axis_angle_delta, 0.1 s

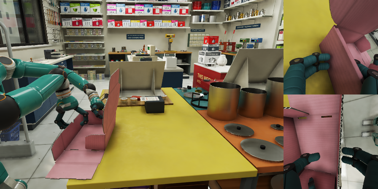R 490 -35 877, 21 -1 -98, -97 9 -21, 48, tips 0 -33 129, 12 32 130, -12 32 130. L 606 100 846, 42 -73 -53, -50 -68 54, 24, tips 0 31 129, 12 -9 129, -12 -10 128. Base. Camera 713 -809 1254, 9 95 -29, 100 -10 0

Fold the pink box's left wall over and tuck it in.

right position: 0.9 -0.1 0.1; rotation: 0.52 -0.15 0.84 0.1; gripper: 4.9; thumb: 0.0 0.0 0.0; index: 0.0 0.0 0.0; middle: 0.0 0.1 0.1
left position: -0.3 -0.3 -2.2; rotation: 0.38 -0.85 -0.36 1.3; gripper: 0.9; thumb: 0.0 -0.7 -0.1; index: 0.0 0.1 0.0; middle: 0.0 0.2 0.1
base: 0.0 0.0 0.0
